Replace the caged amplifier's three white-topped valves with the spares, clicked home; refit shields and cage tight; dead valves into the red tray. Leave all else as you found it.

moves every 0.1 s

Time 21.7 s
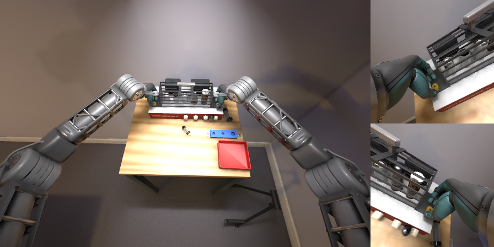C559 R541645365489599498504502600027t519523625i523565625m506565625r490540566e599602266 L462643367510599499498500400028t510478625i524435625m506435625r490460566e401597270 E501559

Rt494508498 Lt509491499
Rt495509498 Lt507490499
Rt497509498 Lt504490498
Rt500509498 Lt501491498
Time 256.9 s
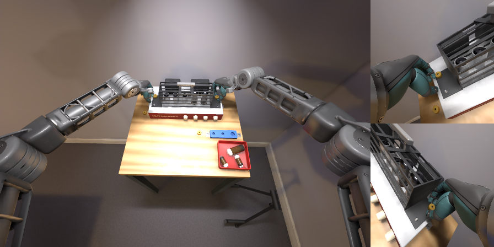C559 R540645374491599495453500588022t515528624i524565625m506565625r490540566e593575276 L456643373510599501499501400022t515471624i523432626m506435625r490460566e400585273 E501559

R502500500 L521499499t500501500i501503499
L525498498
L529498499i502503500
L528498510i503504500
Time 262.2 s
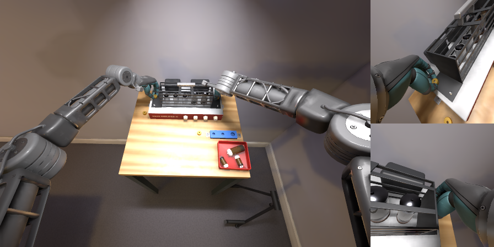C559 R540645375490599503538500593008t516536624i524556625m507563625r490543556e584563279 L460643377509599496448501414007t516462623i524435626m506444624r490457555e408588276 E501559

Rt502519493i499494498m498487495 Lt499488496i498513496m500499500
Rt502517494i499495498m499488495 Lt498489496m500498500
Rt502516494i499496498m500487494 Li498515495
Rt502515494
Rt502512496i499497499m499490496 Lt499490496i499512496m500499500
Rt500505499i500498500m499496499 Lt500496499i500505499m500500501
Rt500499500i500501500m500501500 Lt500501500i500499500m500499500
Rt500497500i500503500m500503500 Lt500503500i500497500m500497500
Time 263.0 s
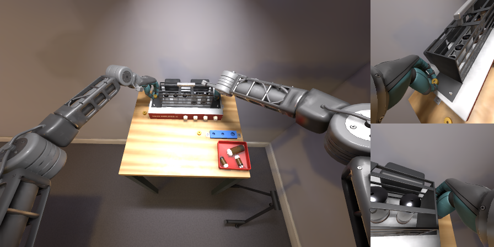C559 R540645375491599504538500593011t516535624i525557625m506563626r490543556e584563279 L460643377509599496448501414009t516464624i524434626m505444624r490457555e408588276 E501559

R503501498t500496500i500505500m500505500 Lt500505500i499495500m500494500
Rt499491500i500509500m500508500r500499504 Lt500510500i499493499m501488501r500502504
Rt499492500i500510500m500503500r500498506 L505500498i500496499m501486502r500503506
Rt499495500i499507500r500497507 Li500501500m502486503r500502508
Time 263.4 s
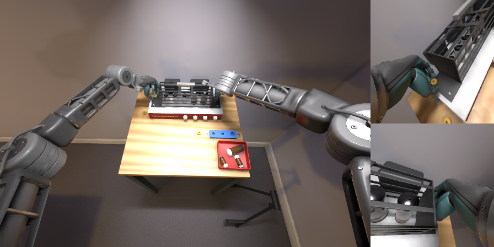C559 R541645375491600503538500592027t515527624i525567625m507570626r490541559e584563279 L461643377510599495448501415026t516472624i523428625m506434624r490459559e408588276 E501559

R500498500i499502500r500499505 L501499499t499502500i500504500m501495501
R499486500i499499500r500500504 L497486499499497501500m500501500r500500504
R499470499500499501500 L495472497500494501500m500503500r500500503e487484499
R497456495500498501500 L485475486500485500500t500501501e467483488
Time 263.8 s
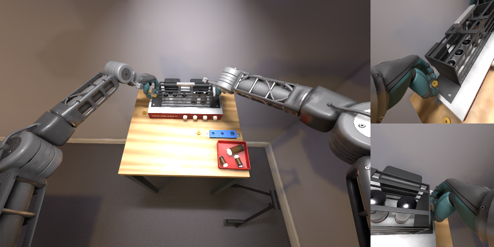C559 R540639374490599503538501593029t515525624i524569625m507569626r490540565e586560279 L461637376509599495451500413028t515474624i523432625m506430625r490460565e406585276 E501559

R494449489500496500500r500500501 L474491473500476500500
R487452477499494500500 L469515466500472500500
R482461468499492500500e516472487 L473533468500474499500
R479478460500491500500e515476487 L483539478499480499500
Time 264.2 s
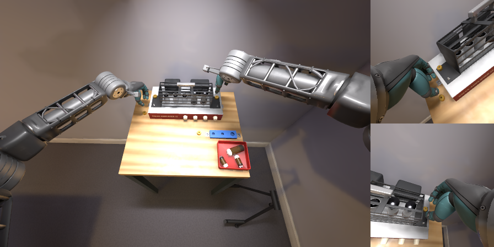C559 R536620366490599502530501595029t515525624i523568625m507569626r490540566e592549274 L449641364510599499485501401029t515475625i523432625m507431625r490460566e388584266 E501559

R476497454500491500500 L491533488499487500500
R475516454499491500500 L496520496500493500500
R476527457499491500500 L499508499
R479537462499492500500e502508502 L500501501500500500500
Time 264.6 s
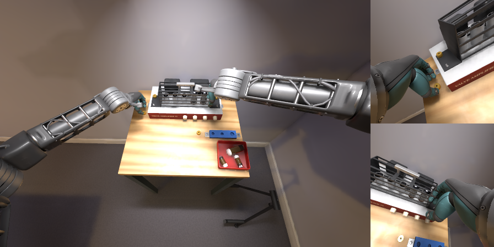C559 R525623347490599501517501599029t515525624i523568625m507569626r490540566e597546271 L447651361511599500498501400028t515475625i523432625m507431625r490460566e387587264 E501559

R482542466500493500500e499511504 L500500500
R484546470500494500500e495517507
R486549474499494500500e494521508
R490543482499495500500e495521507
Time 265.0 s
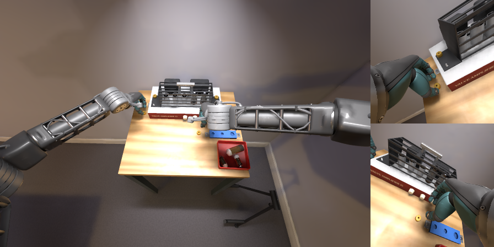C559 R519642334490600500508501600029t515525624i523568625m507569626r490540566e596553274 L447651361511599500497500400028t515475625i523432625m507431625r490460566e387587264 E501559

R494535490500496500500e495519506
R498521496
R500508499
hold
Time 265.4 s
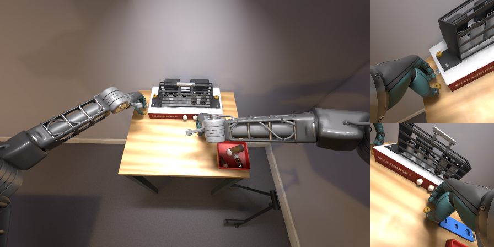C559 R517652331490600500504501600029t515525624i523568625m507569626r490540566e594558275 L447651361511599500497500400028t515475625i523432625m507431625r490460566e387587264 E501559

hold
hold
R500508500500499500500 L500509501
R500516500 L500517502
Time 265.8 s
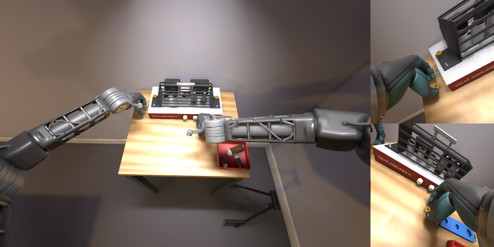C559 R517654331490600499503501600029t515525624i523568625m507569626r490540566e594559275 L447653361511599500497500400028t515475625i523432625m507431625r490460566e387588264 E501559

R500519500 L500519501
R500514500 L499514500
R500508500 L499508500
hold
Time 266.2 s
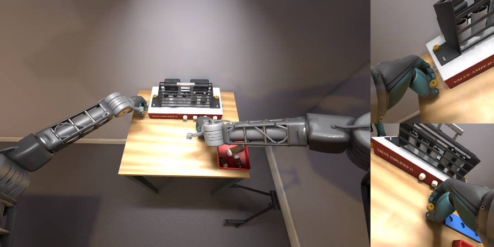C559 R517659331490600500503501600029t515525624i523568625m507569625r490540566e593563276 L447658362511599500497500400028t515475625i523432625m507432625r490460566e389590264 E501559

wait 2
Rt500504500i500496500m500495500 Lt500494499i500505500m500505500
hold
Rt500504500i500496500m500495500 Lt500494500i500505500
Rt500504500i500496500m500495500 Li500505500m500505500
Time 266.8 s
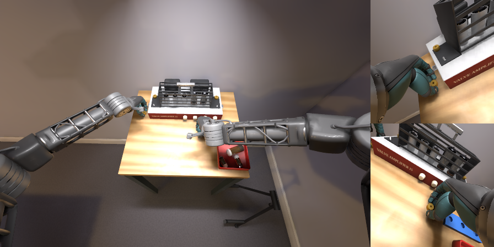C559 R517659331490600500503501600021t515529624i523565625m507564625r490540566e594563276 L447658362511599500497500400018t515470624i523436625m507436625r490460566e389590264 E501559

Ri500496500m500495500 Lt500497500i500505500m500505500
Rt500503500i500496500m500495500 Lt500495500i500505500
Rt500504500i500495500m500494500 Lt500499500i500502500m499500500
Rt500499500i500495500m500499500 Lt500494498i500502499m499502499r500500499
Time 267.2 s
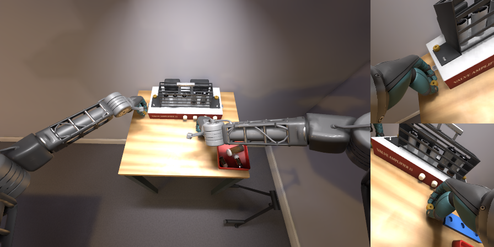C559 R517659331490600500503501600014t515531625i524561626m507559626r490540566e594563276 L447658362511599500497500400014t515469625i524440626m507439625r490460566e389590264 E501559

Rt500503499i500499500m500498499 Lt501490497i499504498m499504498r500500497
Rt501508498i499499499m499497498r500500498 Lt501489496
R499501500t501513497i499498499m499496498r500500497 Lt501490497i499505498m500505498r500500497
Rt501511497i499497498 Lr500500497
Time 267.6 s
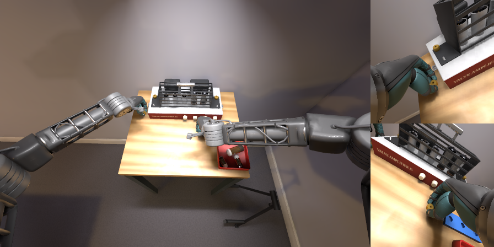C559 R517659331490600500503501600012t515532624i523560626m506558625r490540564e593563276 L447658361511599500497500400012t515467624i523440625m506440625r490460563e389590264 E501559

R500496500i499495498m500495498r500500497 L500496500
R501489499r500500497e502489498 L501488500i499506499r500500497
R502481491 L503475501e497487502
R505474477r500500497 L506462502r500499497
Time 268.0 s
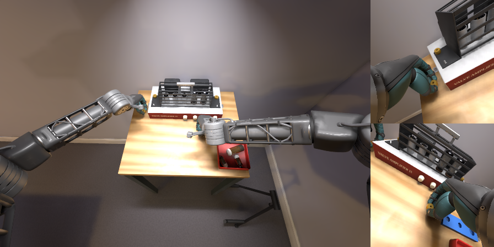C559 R517656331490600500503501600012t515533624i523560625m506558625r490540561e594559275 L447655361511599500497500400012t515467624i524440626m506440625r490460560e388588264 E501559

R511470465 L515456503
R518468460r500501497 L528458504
R524469476e531480477 L534473505t502491498i499506498r500499498
R529472507 L528497505
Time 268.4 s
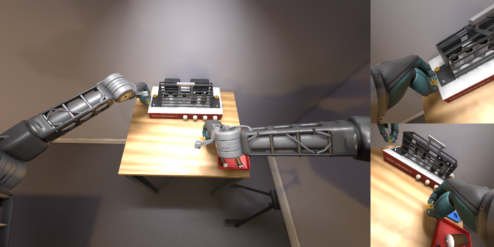C559 R524642316490600500503500600012t515533624i523560625m506558625r490541558e606552267 L457637363511599500497500400011t514467624i524440626m506440625r490459557e392583269 E501559

R528479533499500500500r500501498e520499485 L517511504
R524487547 L507509501
R519494553
R514497557
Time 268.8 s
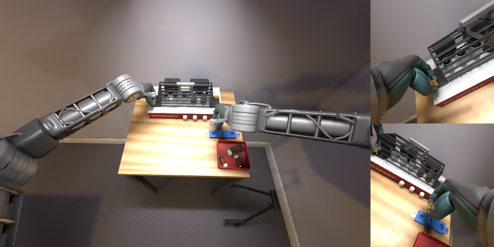C559 R535636334490599499503502600012t515533624i523560625m506558625r490542556e611552264 L461640364511599500497500400011t515467624i524441626m506440625r490458556e395584271 E501559

R513501557e483506514
R512505556e478508517
R509509548e478510516 L500501500
R505515534e482513513
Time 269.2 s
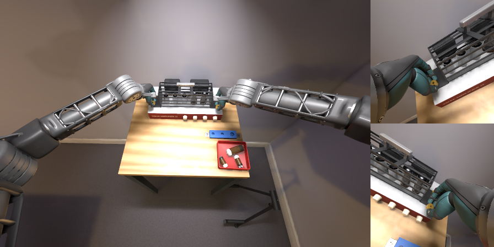C559 R540638357490599498503502600012t515533624i523560625m506558625r490542556e603556270 L461640364511599500497500400011t515467624i524441626m506440625r490458556e395584270 E501559

R503515519 L500500500
R502508508
R500502503t499509498r499501500
R500500501
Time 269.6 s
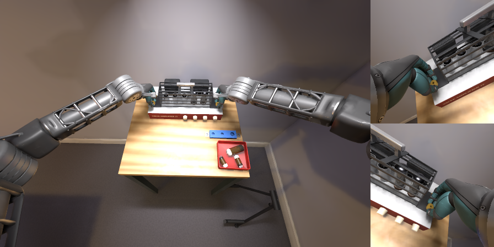C559 R540642362490599499503502600012t515533624i523560625m506558625r490542556e599559273 L461640364511599500497500400011t515467624i524441626m506440625r490458556e395584271 E501559

hold
hold
R501502500501501500500 L500502500
R501503501 L500503501
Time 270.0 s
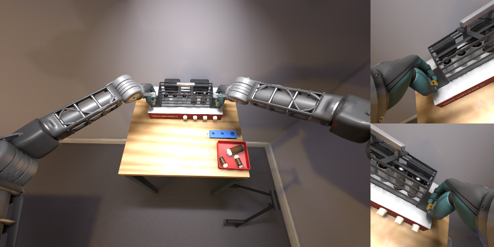C559 R540642362490599500504501600012t514532624i523560625m506558625r489543556e600559273 L461640364511599500497500400011t515467624i524441626m506440625r490458556e395584271 E501559

R500504501 L500503501
R500502501 L501502500
R500502500 L501502500
R501502500t501510497 L501502500
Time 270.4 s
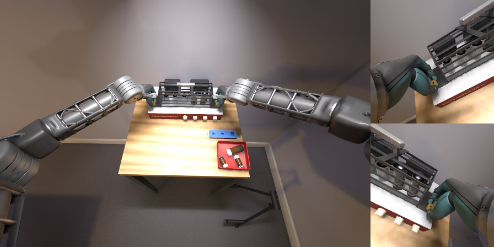C559 R541643362490599500504501600012t514532624i523560625m506558625r489543556e599560273 L461641364511599500497500400011t515467624i524441626m506440625r490458556e396585271 E501559

R500502500 L500502500
R499501501 L499502500i499506497m500503499r500499500
R499501500
R499501498 L499501499
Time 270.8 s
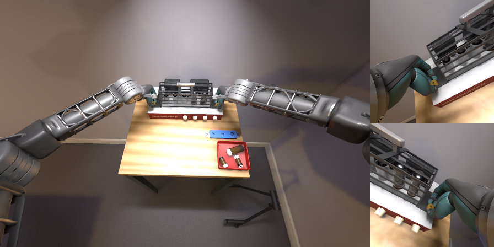C559 R540644362490600500504501600012t514533624i523560625m506558625r489543556e599560273 L461642364511599500497500400011t515467624i524441625m506440625r490457556e396585271 E501559

R500501499 L500501499
L500502500
R500501500
hold
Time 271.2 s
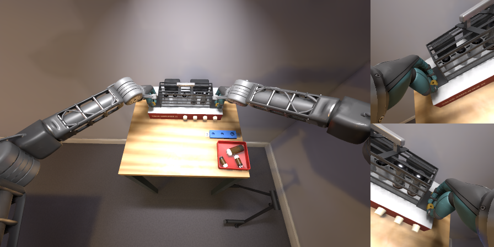C559 R541644362490600500504500600012t514533624i523560625m506559626r489543556e599560273 L461643364511599500497500400011t515467624i524440625m506440625r490457556e396585271 E501559

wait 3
R499501499
L500499499
hold
hold
Rt501507498i500496499m500496498 Lt502493498i499505499
Rt500502500i500499500m500498500 Lt501498500i499502500m500501500
Rt500499500i500501500m500501500 Lt500501500i500499500m500499500
Rt500497500i499503500m500503500 L500499500t500503500i500497500m500497500
Rt500496500i500504500m500504500 Lt500504500i500496500m500496500
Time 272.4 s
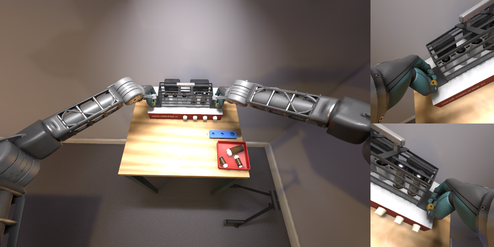C559 R540644362490600500504500600015t514531624i524562625m506560626r489543556e599560273 L461643364511599500497500400015t515468625i524438625m506438625r490457556e395585270 E501559

Li500497500
R500501500i500502500m500502500 Li500499500r500501502
Ri500500499 Li500499500r500501505
R500500499i500499500 L500501498t500501500r500503506
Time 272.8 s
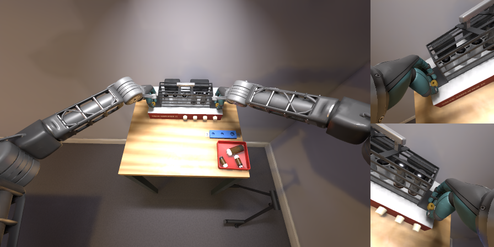C559 R540645362490599500504501600021t514528624i523565625m506564626r489543556e599560273 L461642364511599500497500400020t515471625i524436625m506435625r490458558e395585271 E501559

R500500492m500502500r500500501 L499501492r500502506
R501501486i500500501r500499503 L500501487r500501505
R506502488 L505501489
R511504491i499496499 L511501495
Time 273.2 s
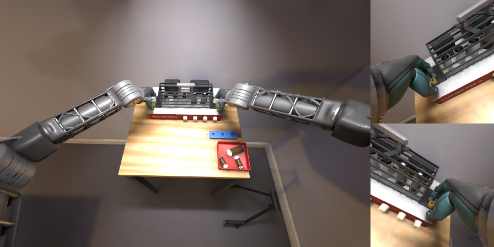C559 R541644359490599501504500600027t514528624i525571627m506570627r489542558e602560271 L461642361510599501498501400026t515472625i525431626m506430627r490460565e394586269 E501559

R515505492499500500500i498493498m500495498e509497494 L512502509i499505499m501506498e514498509
R516505495i497489497m500495498 L508502520i499505499m501508498e519498512
R509504510i497484496m500498499 L500501516i499501500m501506498e511498507
R496502524i498484496m500501500 L491501505m500501500
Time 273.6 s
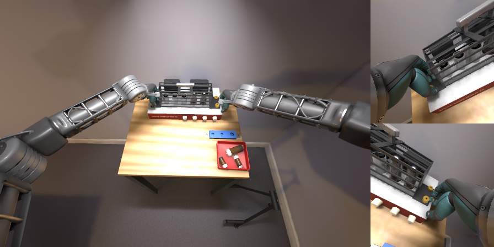C559 R546645358490599500504500600024t514528624i523569626m506565625r489542559e603560271 L464643367511599500497500400021t515473625i524436625m507436625r490460565e399585273 E501559

R487499520i500496499m500501501r500499501 L485501501i500499500m500499500
R486498508t501500500i501503502r501499504 L485501503
R488499501i501505502r501499505 L486502504t495496499m500498500
R486499502t503502500i501504501 L487501503t495493498
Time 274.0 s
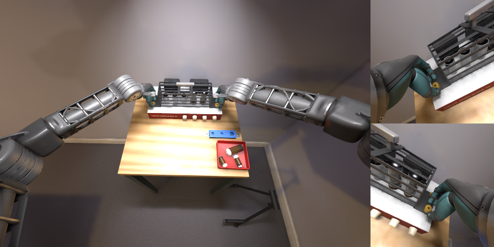C559 R541645365490600500504501600023t511526625i523563625m506565625r490541562e597561274 L460643367511599500497500400027t517478625i524435625m507435625r490460565e397585272 E501559

R487499504t505503500 L487500489t495491498
R489499503t506506499m500501500 L490500475t498492498
R492499488t507509498 L499501478t500498500
R498500475t504510498m501502500e514491492 L509499492t502501501
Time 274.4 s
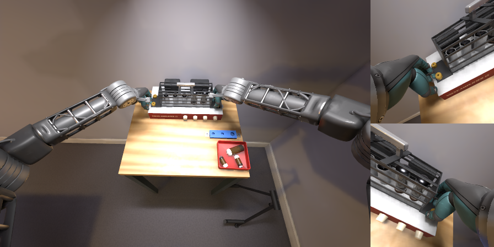C559 R537645363490599500504501600023t516527624i524565625m506565625r490541564e597561275 L456643361510599500498501400020t513469623i524433626m507434625r490460565e391585267 E501559

R508501478t500503500e514491492 L517498498t502502501
R513502489t498499500r500499501 L521498499
R517504494t498497501m499492498 L524498498
R521504495m498488497 L525499498t500501500i501507499e510498507
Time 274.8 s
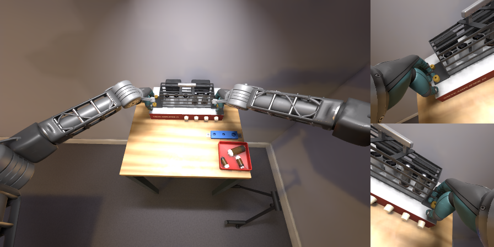C559 R540644358489599501504500600026t516529624i524565625m508575627r490540564e602559271 L461642361510599501498501400025t515471624i523427627m507434625r490460565e394586269 E501559

R520505494m498486496 L516501509i501511498e514498509
R517506495i497493499m499487496 L508502520i500508498m500506499e519498512
R509504510i496487498m500497499 L499502516i500501500
R496501524i497485498m500503502 L492501505i500498501m500501500r500500501
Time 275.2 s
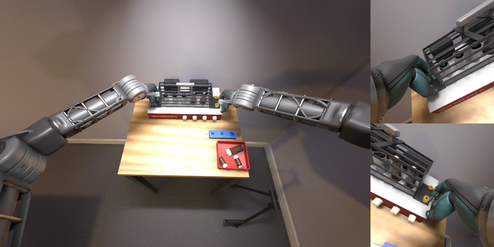C559 R545645360490599500504500600021t515528625i524568626m506560623r490540565e603559271 L464643367511599500497500400020t515472624i524438625m506435625r490460565e399585273 E501559

R487499521i499494499m500505502 L486501501i500497501
R487499508i500501500r500500501 L485501503
R488499501 L486501504t495497499
R486499502t502502500i501503501 L486501503t494494499
